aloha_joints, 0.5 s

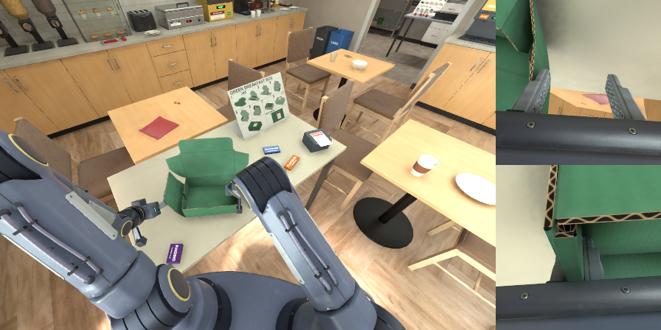R joints -50 79 -25 82 -22 8 48, 542 135 23, 48 14 -87, -28 96 1, 9. L joints 41 24 -17 132 -56 -35 22, 366 432 113, 70 6 -72, -28 94 -19, 64. Torso joints 569. Base. Camera 49 14 781, 66 10 -75, 15 -99 0
[0.717, 0.412, -0.288, 2.303, -0.979, -0.619, 0.386, 0.58, -0.878, 1.375, -0.434, 1.425, -0.380, 0.146, 0.840, 0.08, 0.569, 0.000, 0.000, 0.000]

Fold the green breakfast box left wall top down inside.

[0.517, 0.377, -0.206, 2.277, -0.863, -0.342, 0.490, 0.58, -0.903, 1.395, -0.468, 1.438, -0.376, 0.107, 0.858, 0.00, 0.569, 0.000, 0.000, 0.000]
